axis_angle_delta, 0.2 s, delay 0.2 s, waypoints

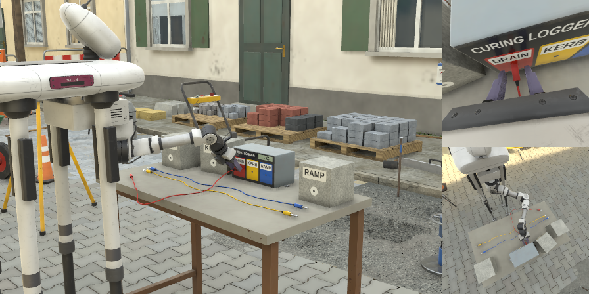R 895 79 859, 68 0 -74, -1 -100 -1, 36. Base. Camera -765 -1611 1440, 67 72 -20, 73 -68 -1

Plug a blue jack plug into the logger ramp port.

position: -0.4 0.3 1.3; rotation: -0.87 0.45 -0.20 0.5
base: 0.0 0.0 0.0
